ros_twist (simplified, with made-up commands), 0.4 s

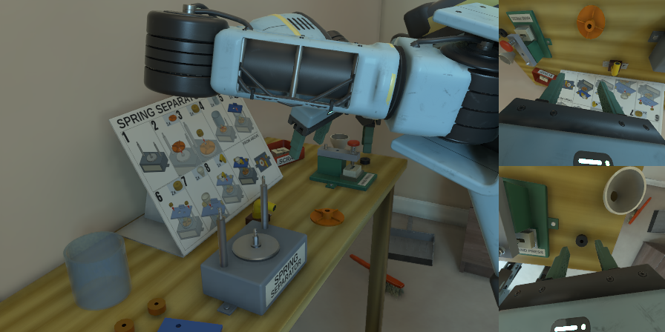R 477 -205 56, 4 2 -100, 60 -80 1, 48. L 404 126 166, 43 -17 -89, 4 98 -17, 62. Base. Camera -155 798 493, 68 -62 -39, -69 -72 -4

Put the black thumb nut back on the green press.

right_twist: {linear: {x: -0.002, y: -0.001, z: -0.037}, angular: {x: -0.03, y: 0.06, z: 0.06}}
right_gripper: {position: 0.048}
left_twist: {linear: {x: 0.000, y: 0.000, z: 0.000}, angular: {x: 0.00, y: 0.00, z: 0.00}}
left_gripper: {position: 0.062}
cmd_vel: {linear: {x: 0.000, y: 0.000}, angular: {z: 0.000}}
